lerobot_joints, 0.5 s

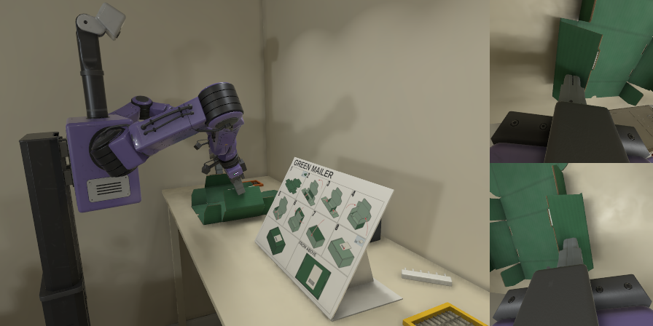R joints 120 37 55 119 -84 -56 111, 491 -70 125, 37 22 -90, -13 -95 -28, 0. L joints 120 48 47 93 -33 -74 42, 534 229 121, -3 -29 -96, -12 -95 29, 0. Torso joints 822. Base. Camera -21 -1144 476, 44 88 -21, 89 -45 -4
{"right_j1.pos": 119.8, "right_j2.pos": 36.6, "right_j3.pos": 55.1, "right_j4.pos": 119.4, "right_j5.pos": -83.8, "right_j6.pos": -56.1, "right_j7.pos": 110.6, "right_grip.pos": 0, "left_j1.pos": 119.8, "left_j2.pos": 47.7, "left_j3.pos": 47.1, "left_j4.pos": 93.2, "left_j5.pos": -33.0, "left_j6.pos": -74.4, "left_j7.pos": 41.6, "left_grip.pos": 0, "t1.pos": 822.2, "forward.pos": 0.0, "left.pos": 0.0, "turn_left.pos": 0.0}

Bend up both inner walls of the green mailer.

{"right_j1.pos": 117.7, "right_j2.pos": 20.5, "right_j3.pos": 58.4, "right_j4.pos": 109.1, "right_j5.pos": -77.9, "right_j6.pos": -60.2, "right_j7.pos": 115.7, "right_grip.pos": 0, "left_j1.pos": 119.9, "left_j2.pos": 38.2, "left_j3.pos": 48.0, "left_j4.pos": 96.3, "left_j5.pos": -37.1, "left_j6.pos": -70.1, "left_j7.pos": 51.9, "left_grip.pos": 5, "t1.pos": 822.2, "forward.pos": 0.0, "left.pos": 0.0, "turn_left.pos": 0.0}
